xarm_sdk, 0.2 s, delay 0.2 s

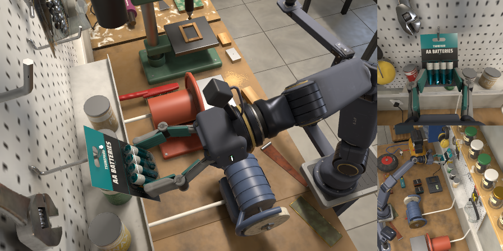R 650 63 1543, 98 0 -20, 0 -100 1, 60. Camera 638 271 1929, -13 -54 -83, -95 30 -4
arm.set_servo_cartesian([649.9, 63.4, 1543.4, 178.0, -78.4, 1.8])
arm.set_gripper_position(534)

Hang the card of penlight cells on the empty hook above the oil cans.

arm.set_servo_cartesian([672.9, 62.2, 1533.3, -3.1, -88.2, -177.2])
arm.set_gripper_position(452)
